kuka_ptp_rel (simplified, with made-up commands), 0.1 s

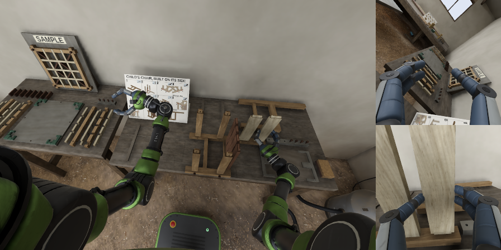R joints 33 6 67 95 -75 -18, 636 -361 943, 100 2 1, 2 -100 1, 53, tips 0 -34 145, 12 36 146, -12 36 146. L joints -4 15 87 -106 -73 -146, 566 418 1142, -18 97 -16, 69 24 68, 51, tips 0 35 145, 12 -34 146, -12 -34 146. Torso joints 705. Base. Head 8 55. Camera 105 9 1700, 56 8 -82, 14 -99 0

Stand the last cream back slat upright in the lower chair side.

R: PTP_REL {A1 0.01, A2 0.20, A3 -0.77, A4 0.15, A5 -0.06, A6 -0.59}
R: GRIP(38.5)
L: GRIP(51.9)
